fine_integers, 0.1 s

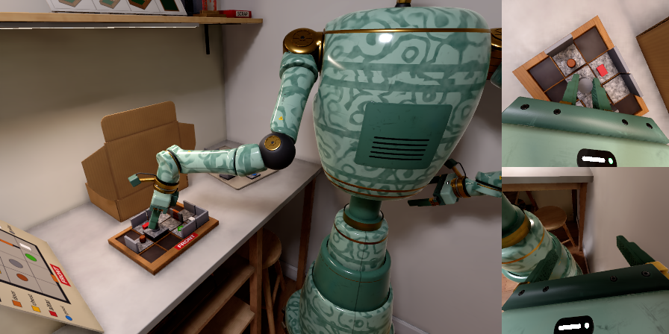R 112 -198 878, 55 65 -53, 83 -48 27, 110. L -212 645 887, -14 37 -92, 94 34 0, 24. Base. Camera -834 234 1411, 88 16 -45, 17 -98 -1
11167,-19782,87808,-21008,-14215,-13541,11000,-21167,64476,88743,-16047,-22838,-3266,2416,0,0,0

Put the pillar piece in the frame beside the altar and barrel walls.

11193,-19798,87798,-21008,-14213,-13538,11000,-21178,64479,87411,-16041,-22825,-3281,0,-10,3,0
